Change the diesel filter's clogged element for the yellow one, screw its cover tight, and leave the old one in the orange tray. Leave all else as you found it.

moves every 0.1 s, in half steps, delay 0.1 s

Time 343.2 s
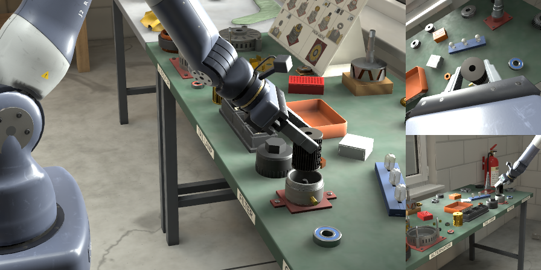C525 R546629523576564498498500400051e469518497

R513484596500486500500
R516496607500486500500
R516498610503486499500
R515498609503486499500
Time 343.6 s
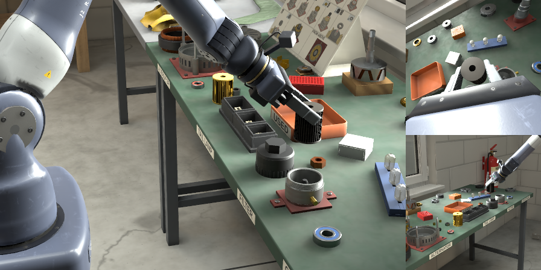C525 R550625545576565505507499400051e467520503

R516498607500486500500
R516498607500486500500
R515498609501484498500
R514500606501484498500
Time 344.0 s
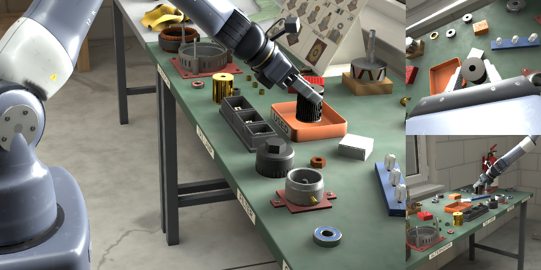C525 R554626569575565513518499402051e469529512

R515506605502486501500
R514520602502486501500
R512532589501488498500
R509530567501490498500
